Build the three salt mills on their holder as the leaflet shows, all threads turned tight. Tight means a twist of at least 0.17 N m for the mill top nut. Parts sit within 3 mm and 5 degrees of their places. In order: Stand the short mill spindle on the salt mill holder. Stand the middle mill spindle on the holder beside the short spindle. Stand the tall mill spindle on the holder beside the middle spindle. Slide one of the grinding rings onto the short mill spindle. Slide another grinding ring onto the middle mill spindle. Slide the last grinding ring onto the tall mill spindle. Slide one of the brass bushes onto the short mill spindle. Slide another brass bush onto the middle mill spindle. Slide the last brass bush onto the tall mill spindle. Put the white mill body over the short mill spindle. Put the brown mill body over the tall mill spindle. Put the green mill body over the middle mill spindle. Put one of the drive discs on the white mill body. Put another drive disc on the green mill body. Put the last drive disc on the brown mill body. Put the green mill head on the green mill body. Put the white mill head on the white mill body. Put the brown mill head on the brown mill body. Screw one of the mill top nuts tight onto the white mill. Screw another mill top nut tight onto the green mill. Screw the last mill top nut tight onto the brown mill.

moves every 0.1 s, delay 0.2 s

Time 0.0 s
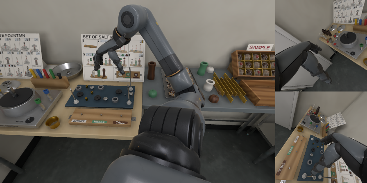C541 R470571367499600500405499533096t517487622i529606624m506607625r482607621e549586338 L378551297500600499595499467096t517513622i529394623m506393625r482393621e410519201 E429541

hold
E508501
E530503
E561506
E594510
E622513
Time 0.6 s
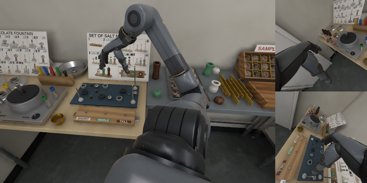C541 R479571369499600500408499539096t517487622i529606624m506607625r482607621e557586335 L383550305500600499592499461096t517513622i529394623m506393625r482393621e408519207 E433542

E641515
E649515
E645515
E631514
